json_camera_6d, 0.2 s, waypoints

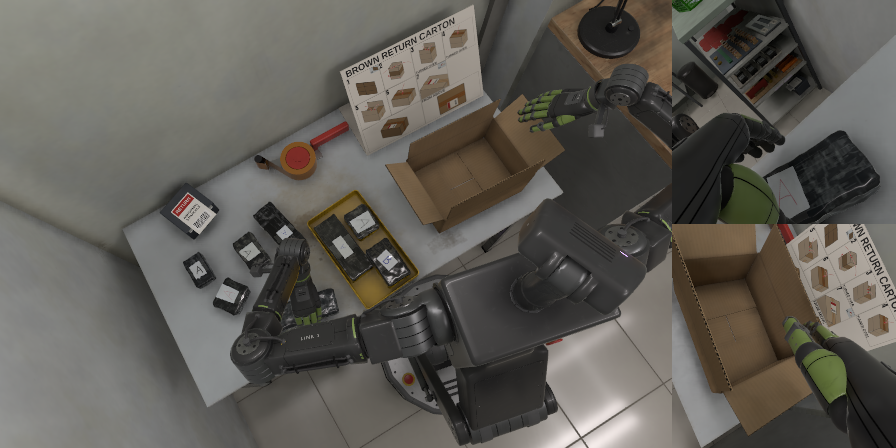R 544 -222 1235, 31 39 87, -82 -34 45, 30, tips 55 104 74, 27 143 97, 4 153 102, -17 145 97, -40 123 85. L -103 231 1421, -7 32 94, -26 -92 30, 94, tips 15 8 124, 21 -101 125, 4 -102 125, -13 -102 121, -28 -99 105. Base. Camera 1482, -6 -28 -96
{"right": {"position": [0.544, -0.222, 1.235], "rotation": [-0.470, 0.856, -0.214, -0.824, -0.340, 0.453], "gripper": 0.030, "thumb": [0.055, 0.104, 0.074], "index": [0.027, 0.143, 0.097], "middle": [0.004, 0.153, 0.102], "ring": [-0.017, 0.145, 0.097], "little": [-0.040, 0.123, 0.085]}, "left": {"position": [-0.103, 0.231, 1.421], "rotation": [-0.963, 0.225, -0.146, -0.260, -0.919, 0.298], "gripper": 0.094, "thumb": [0.015, 0.008, 0.124], "index": [0.021, -0.101, 0.125], "middle": [0.004, -0.102, 0.125], "ring": [-0.013, -0.102, 0.121], "little": [-0.028, -0.099, 0.105]}, "base": [0.000, 0.000, 0.000]}

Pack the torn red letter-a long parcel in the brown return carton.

{"right": {"position": [0.544, -0.223, 1.236], "rotation": [-0.470, 0.856, -0.214, -0.825, -0.340, 0.452], "gripper": 0.030, "thumb": [0.055, 0.104, 0.074], "index": [0.027, 0.143, 0.097], "middle": [0.004, 0.154, 0.102], "ring": [-0.018, 0.145, 0.097], "little": [-0.040, 0.123, 0.085]}, "left": {"position": [-0.099, 0.239, 1.441], "rotation": [-0.960, 0.238, -0.150, -0.273, -0.915, 0.298], "gripper": 0.094, "thumb": [0.015, 0.008, 0.124], "index": [0.021, -0.101, 0.125], "middle": [0.004, -0.101, 0.125], "ring": [-0.013, -0.102, 0.121], "little": [-0.028, -0.099, 0.105]}, "base": [0.000, 0.000, 0.000]}
